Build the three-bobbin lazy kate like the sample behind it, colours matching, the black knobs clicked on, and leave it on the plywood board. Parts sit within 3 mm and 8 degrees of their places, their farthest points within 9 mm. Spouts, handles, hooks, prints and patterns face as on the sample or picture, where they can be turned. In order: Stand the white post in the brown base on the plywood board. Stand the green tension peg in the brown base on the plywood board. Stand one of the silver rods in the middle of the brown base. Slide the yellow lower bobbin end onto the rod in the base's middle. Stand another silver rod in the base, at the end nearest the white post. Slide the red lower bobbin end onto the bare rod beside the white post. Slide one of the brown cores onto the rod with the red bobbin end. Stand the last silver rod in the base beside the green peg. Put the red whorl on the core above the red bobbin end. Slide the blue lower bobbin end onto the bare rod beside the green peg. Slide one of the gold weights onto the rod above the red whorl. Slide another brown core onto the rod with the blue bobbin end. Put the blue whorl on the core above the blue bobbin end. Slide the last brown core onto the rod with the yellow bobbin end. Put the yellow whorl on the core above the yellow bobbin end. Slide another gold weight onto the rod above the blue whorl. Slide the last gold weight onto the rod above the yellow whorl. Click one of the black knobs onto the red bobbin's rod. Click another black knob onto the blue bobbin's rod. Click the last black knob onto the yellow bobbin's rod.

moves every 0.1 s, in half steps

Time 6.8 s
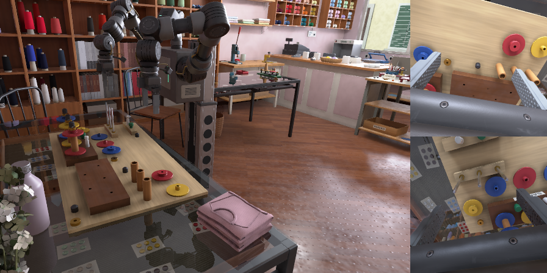C521 R382575604500600500549500413110e390479668 L450575517500600500549500413110e509492536

hold
R500496500 L500496500
R500484500e500484500 L500484500e500484500
R500468500e500468500 L500468500e500468500
R501454502e500456500 L501454502e500456500
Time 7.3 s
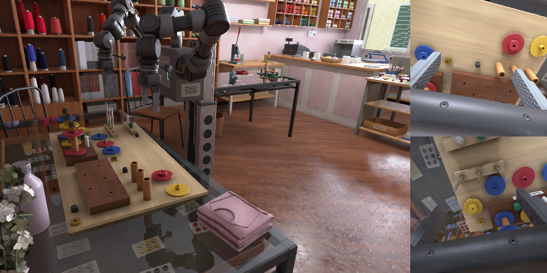C521 R382571604500600500549500413110e390476668 L450571517500600500549500413110e509489536

R499446503e502452503 L501444502e499450503
R498444501e502450503 L498444501e500450504
R500450500e501454502 L498450501e498452501
R500458500e500456500 L500458500e500456500
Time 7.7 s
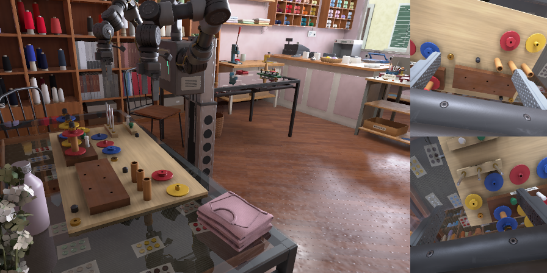C521 R382561604500600500549500413110e390467669 L450561517500600500549500413110e509479536

R500460500e499456498 L500458500e500456500
R500458500e500456500 L500456500e500456500
R501456502e500456500 L501456502e500456500
R501454502e500456500 L501456502e500456500
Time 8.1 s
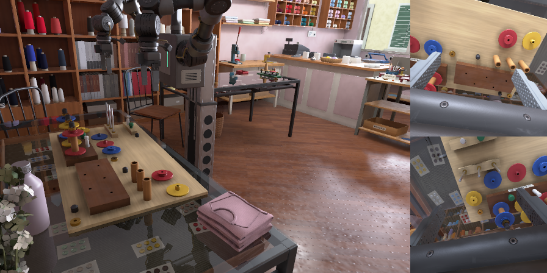C521 R382552604500600500549500413110e390458669 L450552517500600500549500413110e509470536

R500454500e500456500 L499456503e500456500
R500462500e499458498 L498462501e500460496
R498476501e495466496 L500474500e498470494
hold
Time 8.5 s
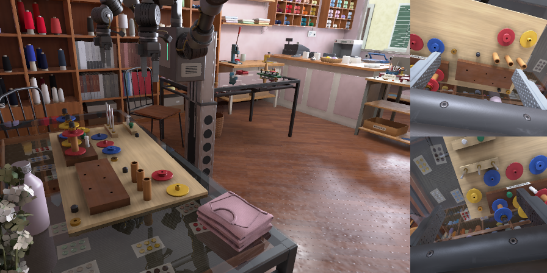C521 R382545605500600500549500413110e390450668 L450545518500600500549500413110e509462536

hold
hold
hold
hold
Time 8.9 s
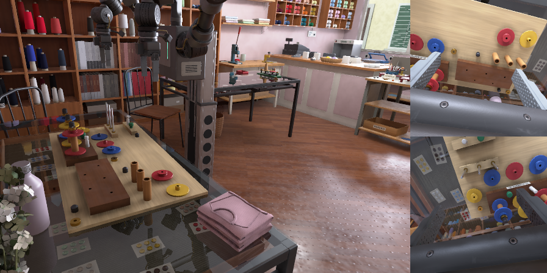C521 R382545604500600500549500413110e390449668 L450545517500600500549500413110e509462536

hold
Re488506500
Re477512501
Re467518500
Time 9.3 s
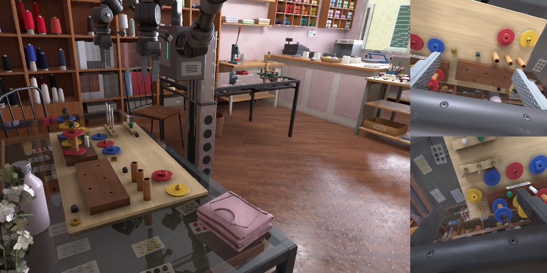C521 R382545604500600500549500413110e388450668 L451544517500600500549500413110e509462536

R500500500e466520498
Re473518498
hold
hold
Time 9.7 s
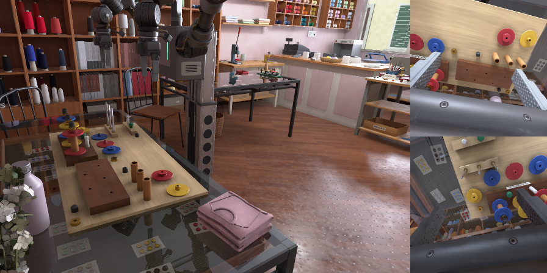C521 R382545604500600500549500413110e382454668 L450545517500600500549500413110e509462536

hold
B500500502
B500500506
B500500513
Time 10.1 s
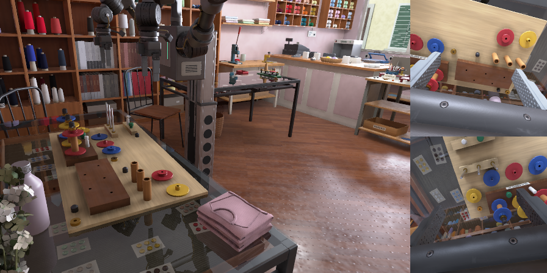C521 R383545604500600500550500413110e383454668 L451544517500600500550500413110e510462536

L500500500 B500500520
L502500499 B500500527
L504500500 B500500533
B500500539
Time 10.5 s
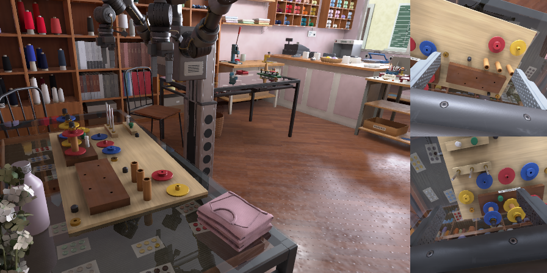C521 R388545597500600500556500417110e383454661 L464544516500600500557500417110e521462539

B500500545
R502498499 B500500551
B501500556
B501500560
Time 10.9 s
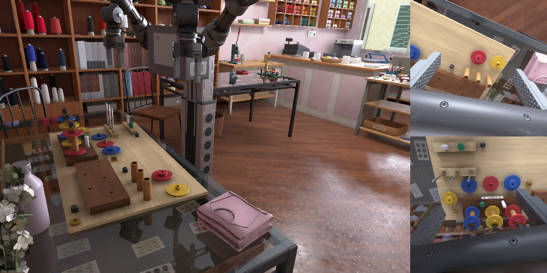C521 R401544585500600500568500427110e387454647 L488544517500600500568500427110e541462548

L502500499 B500500564
B500500569
B500500573
B500500575
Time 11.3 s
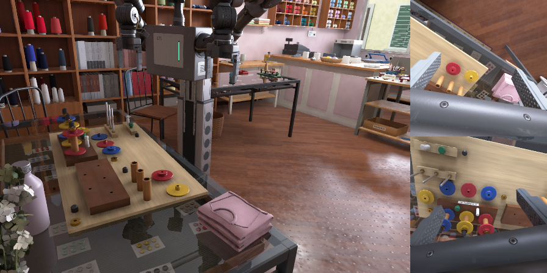C521 R421544572500600500582500443110e394454629 L521545523500600500582500443110e566462565

B500500578
B501500580
L500498502 B501500582
R500500500 B500500584
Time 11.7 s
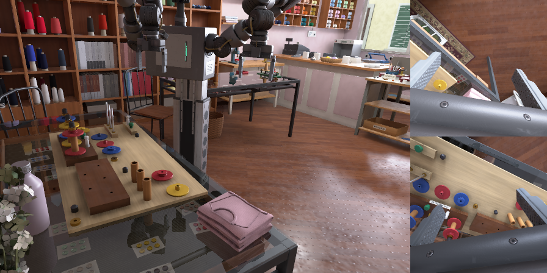C521 R448545562500600500594500465110e407454611 L556545539500600500594500465110e590462591

B500500583
B500500583
B500500583
B500500580
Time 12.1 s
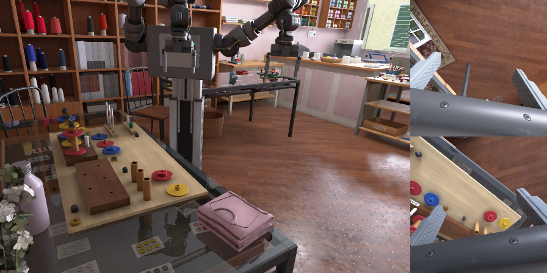C521 R478545559500600500599500490110e426454597 L588544565500600500599500490110e607462624

B501500579
B501500577
B500500576
B500500571
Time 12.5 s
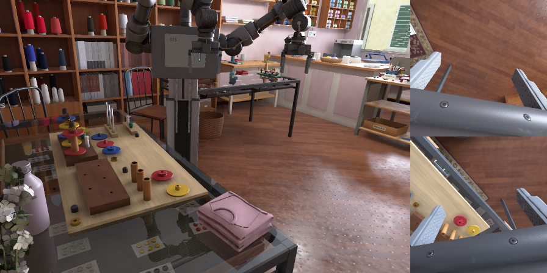C521 R505545564500600500599500514110e445454588 L610544596500600500599500514110e615462657

L499500502 B500500566
B500500563
B500500558
R497500500 B500500553
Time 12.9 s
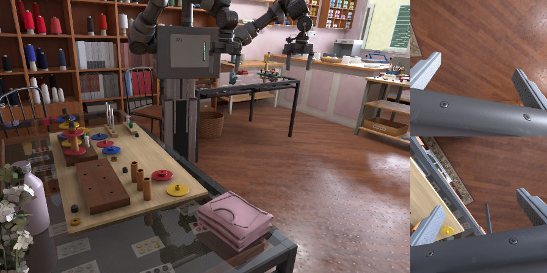C521 R525545572500600500595500533110e462454584 L623545624500600500594500533110e615462685

R497500500 B500500547
L499498498 B501500542
B501500535
R498500497 B500500529
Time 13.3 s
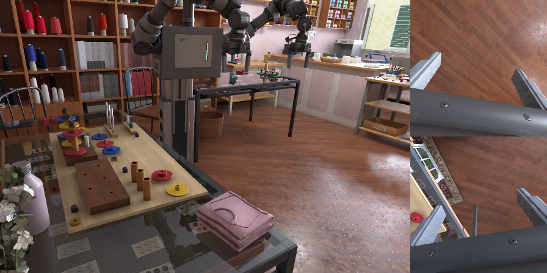C521 R538544580500600500589500545110e474454583 L628544644500600500589500545110e613462703

L498500497 B500500523
B500500517
R497500499 L498500497 B500500509
hold
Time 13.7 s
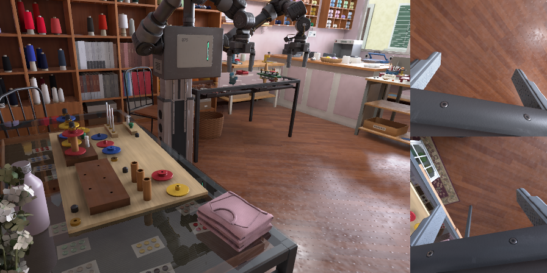C521 R543545583500600500587500549110e479454583 L629545652500600500587500550110e611462710

B505500500
L499498498 B513500500
B521500500
B528500500
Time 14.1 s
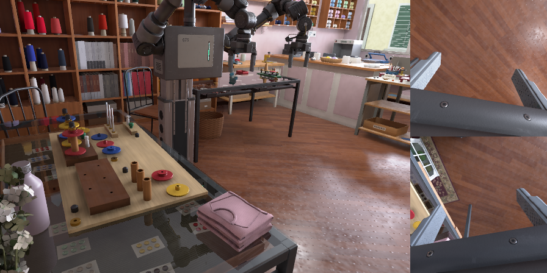C521 R545544579500600500587500549110e481454579 L631544648500600500587500550110e613462706

B536500500
B543500500
B549500500
R501500497 B554500501
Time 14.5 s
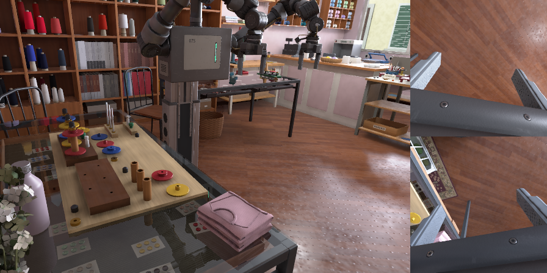C521 R554544563500600500587500549110e490454563 L641544632500600500587500550110e623462690

B559500501
B564500500
B566500500
B567500501
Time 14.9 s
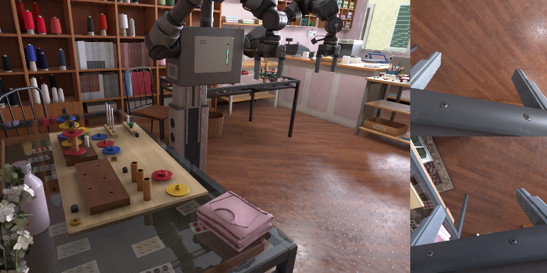C521 R568545539500600500587500550110e504454539 L655545608500600500587500550110e636462666

B569500501
B570500501
B570500500
B567500500
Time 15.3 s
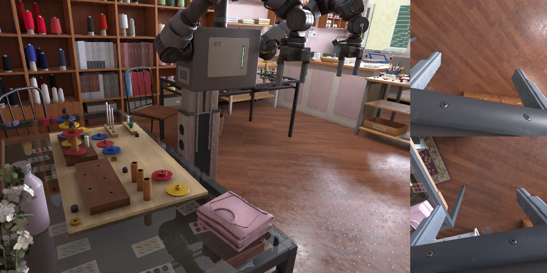C521 R584544512500600500587500550110e520454512 L670544581500600500587500550110e652462640

B565500500
B564500501
B559500501
B554500501
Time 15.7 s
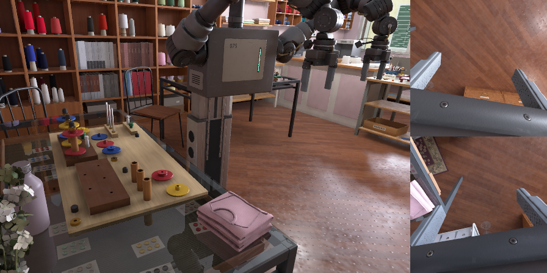C521 R598545488500600500587500550110e534454488 L684544557500600500587500550110e666462615

B547500500
B543500500
B535500500
B528500500
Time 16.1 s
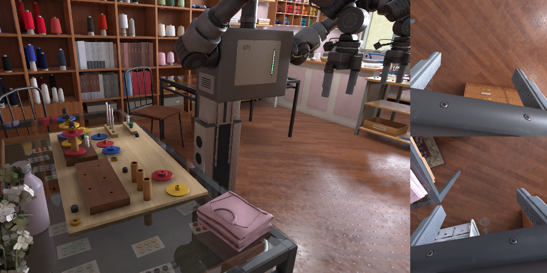C521 R608545471500600500587500550110e544454472 L694545540500600500587500550110e675462599

B521500500
B513500500
hold
B500500497
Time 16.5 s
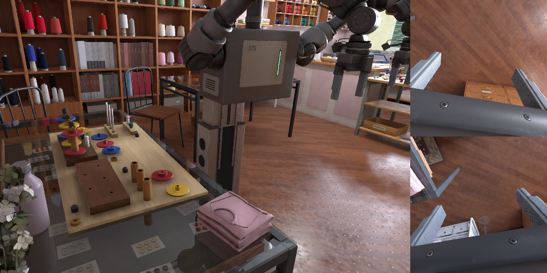C521 R611545466500600500587500550110e547454466 L697545535500600500587500550110e678462594

B499500490
B500500482
B500500474
R498502494 B500500468
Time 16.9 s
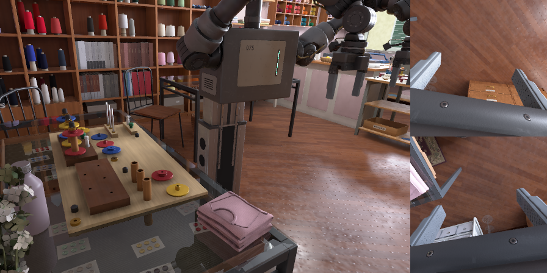C521 R606544464500600500589500546110e542454466 L696544528500600500589500546110e680462587

L499500496 B500500461
B500500456
L497498500 B500500450
R499500498 B500500445
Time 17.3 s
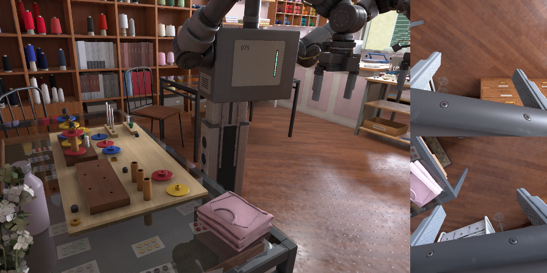C521 R593544455500600500594500533110e530454466 L690544507500600500594500534110e683462568

B500500438
R497500497 B500500433
B500500430
L497498500 B500500426
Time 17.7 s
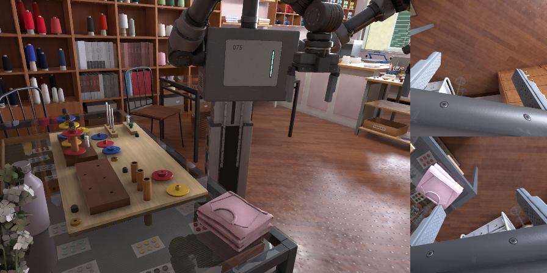C521 R571545446500600500599500514110e512453470 L678545478500600500599500514110e682462539

B500500424
B500500421
B500500419
B500500417
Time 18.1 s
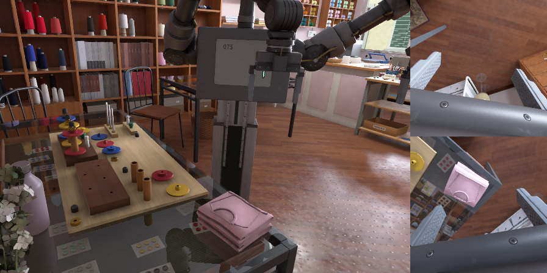C521 R544544442500600500599500490110e492453479 L655545447500600500599500490110e674462505

B500500417
R497500501 L497498501 B500500417
B500500417
B500500420
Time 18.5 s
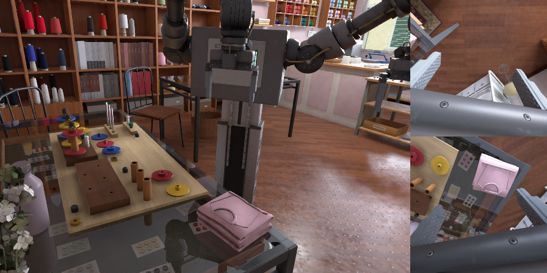C521 R515545445500600500594500465110e474454494 L623544421500600500594500465110e656462473

B500500422
B500500423
B500500426
B500500430
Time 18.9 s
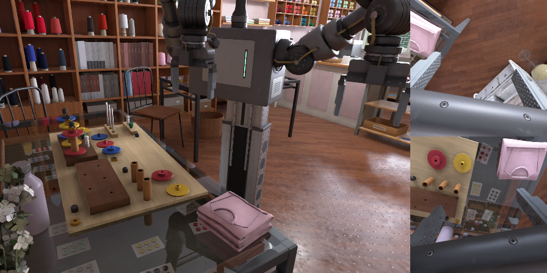C521 R489545454500600500583500444110e461454511 L589544406500600500583500444110e633462448

B500500434
B500500441
L502500502 B500500445
B500500451
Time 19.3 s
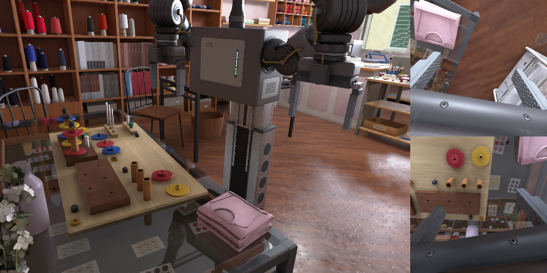C521 R471545465500600500571500429110e454454527 L560544399500600500571500429110e611462432

R502500499 L502500501 B500500456
R502500499 B500500463
B500500469
L502500499 B500500476
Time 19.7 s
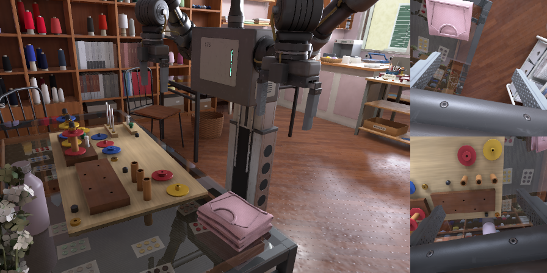C521 R461545474500600500562500421110e451454537 L541544398500600500562500422110e596462425

B500500484
R504498498 L504500500 B500500491
hold
R502500499
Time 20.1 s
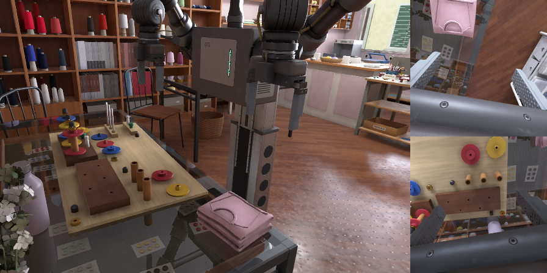C521 R458544476500600500559500419110e451454540 L536545398500600500559500420110e592462423

hold
hold
hold
E495500
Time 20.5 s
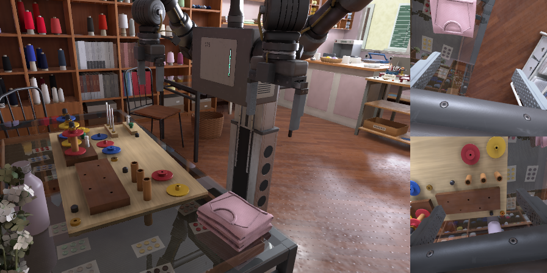C521 R458545476500600500559500419110e451454539 L537545398500600500559500420110e593462423

E476500
E445500
E411500
E384500
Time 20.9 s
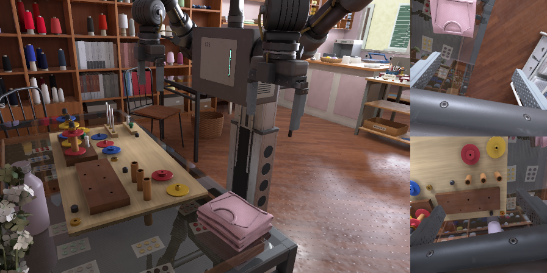C521 R458545476500600500559500419110e451454539 L537545398500600500559500420110e593462423

E368500
E366500
E378500
E404500
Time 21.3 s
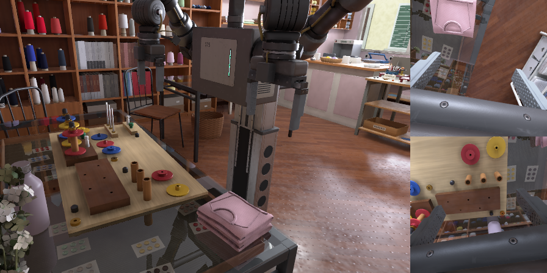C521 R458545476500600500559500419110e451454539 L537545398500600500559500420110e593462423

E439500
hold
hold
hold
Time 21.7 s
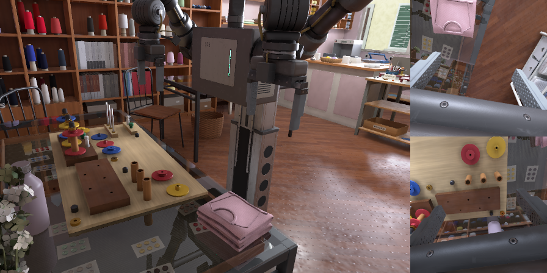C521 R458545476500600500559500419110e451454539 L537545398500600500559500420110e593462423

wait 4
L502500500
L504500499500502500500
L508502499500504502500
L514504498501504504500
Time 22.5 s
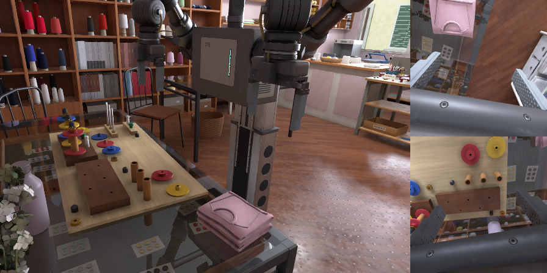C521 R458545476500600500559500419110e451454539 L537545398500600500558500419110e594462423

L521506497501506504500
L527508496501510504500e532512505
L529512496503512507500e538516506
L531516496503516509500e544524504
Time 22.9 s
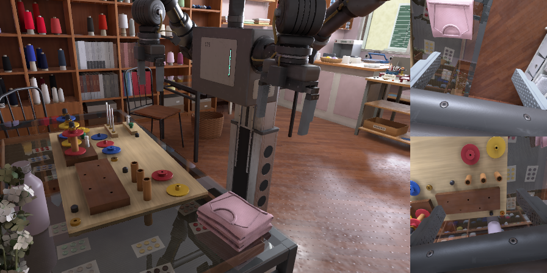C521 R458545476500600500559500419110e451454539 L542546397496600502553504416110e600465424

L533520499502518510500e550532503
L532526501504520511500e550538503
L532532505504524513500e552544504
L527538508504528515500
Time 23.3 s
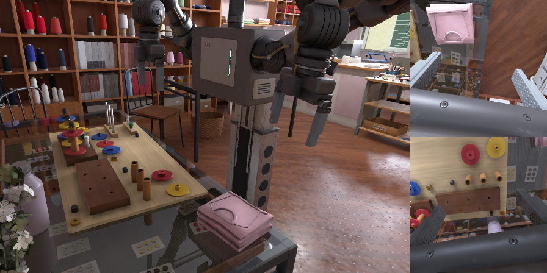C521 R458545476500600500559500419110e451454539 L549552397488599505540510409110e610473424

L521542511504532517500
L514548516505536519500
L503552521503540519500e539570494
L492556525503544521500e530576488
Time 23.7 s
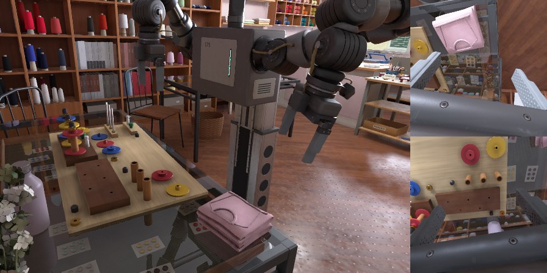C521 R458545476500600500559500419110e451454539 L552561400478597512515516402110e620486424

L481558530501550522500e520582485
L469558534500554524500e513584482
L458556538498558526500e501584478
L447552543496562528500e490582474
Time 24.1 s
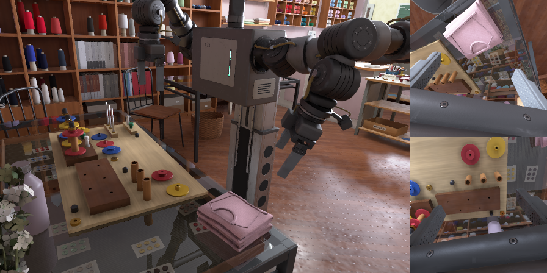C521 R458545476500600500559500419110e451454539 L546573406468592523476516404110e622503420

L436546547494564529500e478580470
L430540548492568529500e465572464
L424532551487572530500
L421526553485574530500
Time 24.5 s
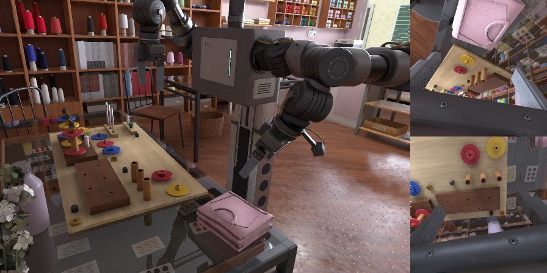C521 R458545476500600500559500419110e451454539 L532581416463586534433501426110e616517414

L421520553481576530500e435546462
L424512551479578529500e429524463
L428504550478578529500e423506462
L434500549476578527500e418496464
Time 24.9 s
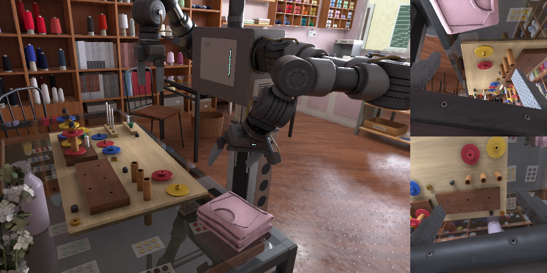C521 R458545476500600500559500419110e451454539 L517584426467584542407477471110e602524406

L441498546474578524500e416492469
L448496539472576522500e415480471
L457496534471576518500e415466475
L466492525471572516500e421452484
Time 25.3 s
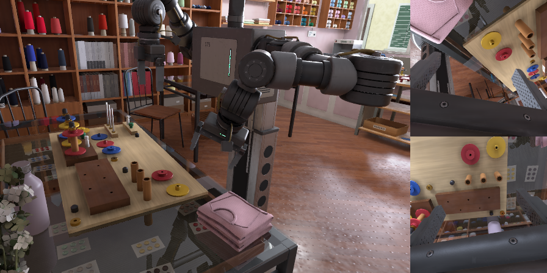C521 R458545476500600500559500419110e451454539 L506584434476588541411463528110e584520401

L473490516472568514500e428448491
L478486509470566510500e432440492
L486488502471562508500e435438500
L491484493471558506500e447438504
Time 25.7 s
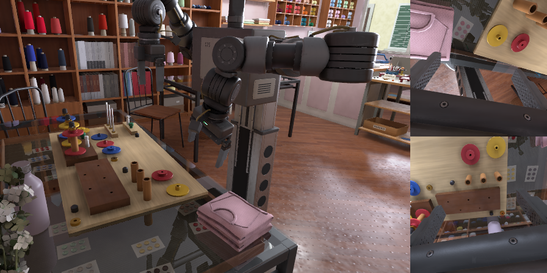C521 R458545476500600500559500419110e451454539 L502582436486594531438467571110e570508399

L496484487473552502500e454438507
L498482484474548500500e458434512
L501482480476544498500e463436515
L503480478478540499500e473440516
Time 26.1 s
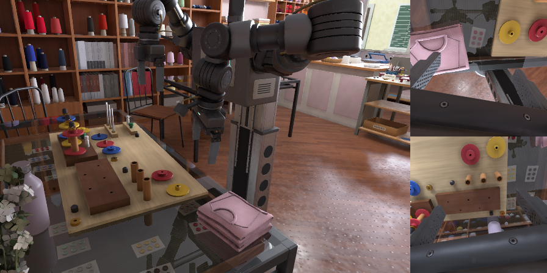C521 R458545476500600500559500419110e451454539 L502578433494598517466482592110e562496402

L505480479480534497500e477446517
L505482479482528497500e479454517
L505484481484522496500e484460514
L505486482486518496500e486466512
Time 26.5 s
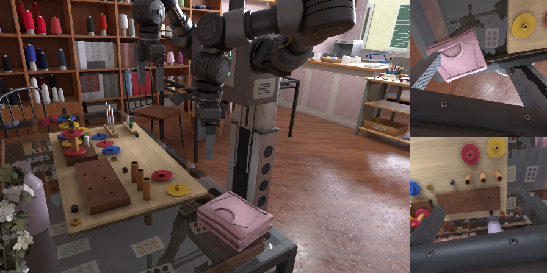C521 R458545476500600500559500419110e451454539 L502575429498600506486494599110e558486405

L504488486490514497500e490474511
L503490490492510499500e497482508
L503494496496506499500e497490506
hold
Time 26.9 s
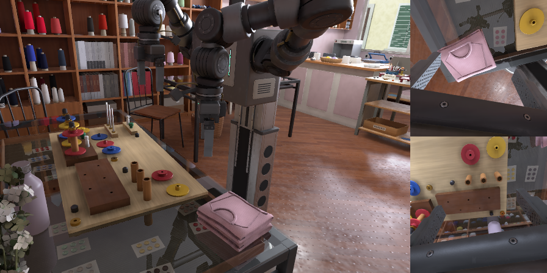C521 R458545476500600500559500419110e451454539 L503573427500600500494500600110e557482406

L500500500
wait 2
R499500504500500500460
R494506515500502500460
R485514532500506500460
